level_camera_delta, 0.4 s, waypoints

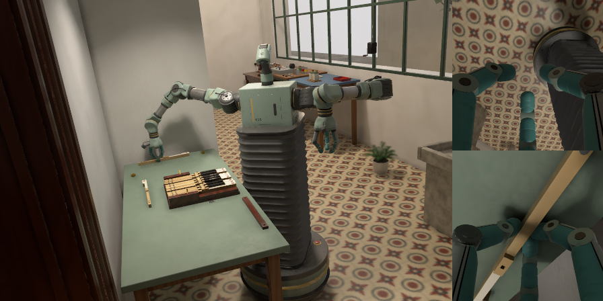R -526 756 2257, 0 100 -1, -30 1 96, 8, tips 0 -16 145, 7 7 143, -6 7 142. L 368 551 1529, 0 100 0, -98 0 -18, 32, tips 0 24 147, 20 -12 147, -21 -12 147. Base. Camera 771, -4 31 95, 99 12 0

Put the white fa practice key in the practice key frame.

R500460500500500500510t500526483i476483479m524483479 L500500500500500500499t500500500i500500500m500500500 B500500500
